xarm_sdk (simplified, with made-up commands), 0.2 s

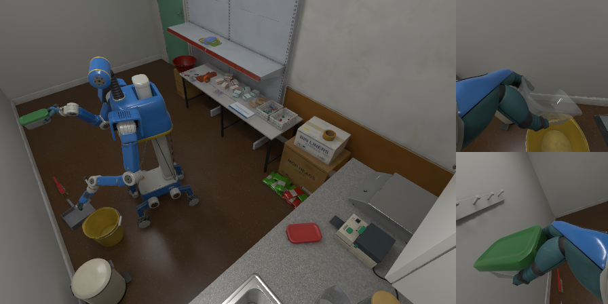R 559 -243 1075, 93 14 -34, 15 -99 -1, 75, tips 15 -3 125, 21 89 128, 3 85 126. L 537 188 590, 32 -31 -90, -70 -72 0, 70, tips 15 -4 124, 22 -90 125, 4 -89 125. Base. Camera 58 1500 2082, -33 -61 -72, -88 48 0
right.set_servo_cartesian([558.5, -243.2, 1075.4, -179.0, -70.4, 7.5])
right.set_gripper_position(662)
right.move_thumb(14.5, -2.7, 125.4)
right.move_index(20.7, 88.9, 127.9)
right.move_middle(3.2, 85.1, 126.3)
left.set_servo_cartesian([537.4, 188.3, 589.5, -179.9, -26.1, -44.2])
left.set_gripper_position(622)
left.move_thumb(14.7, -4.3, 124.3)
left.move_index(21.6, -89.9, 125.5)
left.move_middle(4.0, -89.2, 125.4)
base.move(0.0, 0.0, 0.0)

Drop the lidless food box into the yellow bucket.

right.set_servo_cartesian([558.2, -243.0, 1075.7, -179.2, -70.5, 7.6])
right.set_gripper_position(528)
right.move_thumb(14.1, 20.8, 127.5)
right.move_index(20.6, 77.2, 128.0)
right.move_middle(3.9, 66.4, 122.9)
left.set_servo_cartesian([535.7, 185.6, 541.0, -180.2, -25.4, -44.4])
left.set_gripper_position(487)
left.move_thumb(17.2, -36.4, 120.2)
left.move_index(20.5, -69.1, 124.5)
left.move_middle(4.4, -78.1, 124.4)
base.move(0.0, -0.1, 0.0)
